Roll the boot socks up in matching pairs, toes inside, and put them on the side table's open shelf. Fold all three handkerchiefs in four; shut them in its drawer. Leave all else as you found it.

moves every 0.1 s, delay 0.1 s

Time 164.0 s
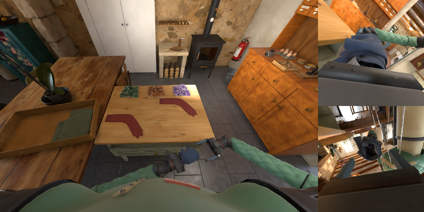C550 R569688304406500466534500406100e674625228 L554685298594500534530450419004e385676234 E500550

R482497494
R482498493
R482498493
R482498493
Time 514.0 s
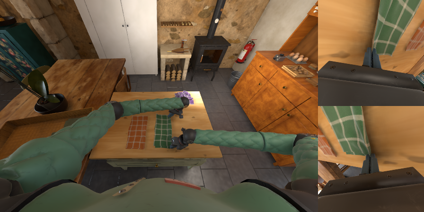C551 R523705318454589500589546499002e663620286 L523706386455589500411455501002e432627343 E500550

hold
hold
R498498498500500500511 L498497499500500500511
R496498498500500500524 L497497499500500500524
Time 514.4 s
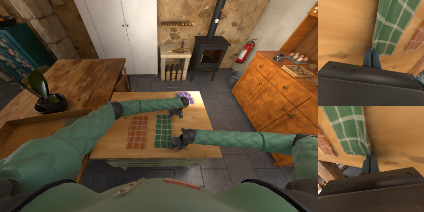C551 R522705318455589500589545499002e663620286 L523706386455589500411455501002e432627343 E500550

R496497499 L496497499
R496497500 L496497499
hold
L499498499
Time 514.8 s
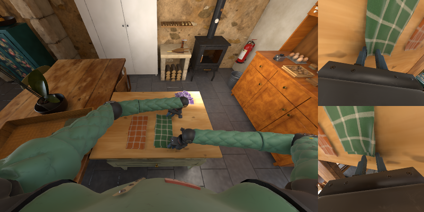C551 R521705318454589500589546499026e662620287 L522705386455589500411455501026e431627343 E500550

R501496498 L501496499
R502493498 L502493499
R503490499 L504489499
R505488499 L505487499
